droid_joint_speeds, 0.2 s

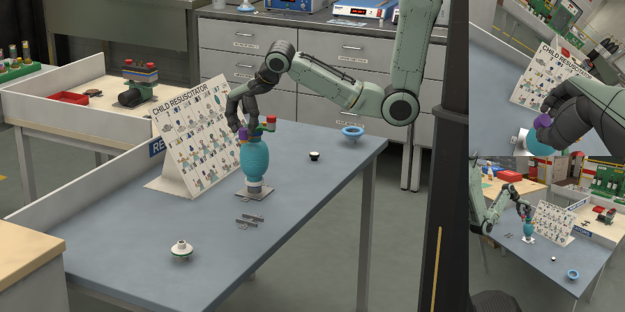R joints -38 -1 119 -21 -87 32, 474 237 233, 0 0 -100, 100 3 0, 31, tips 19 31 148, 31 81 150, 8 81 149, -14 49 72. Torso joints 771. Base. Camera -982 1617 994, 68 -62 -39, -68 -73 -2

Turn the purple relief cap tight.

[0.46, -0.08, 0.12, 0.95, 0.31, -1.50, 0.73, 0.002, -0.005, 0.000, 0.000, 0.000, 0.000, 0.000, 0.000, 0.000, 0.000, 0.000, 0.016, 0.000, 0.000, 0.000, 0.00]
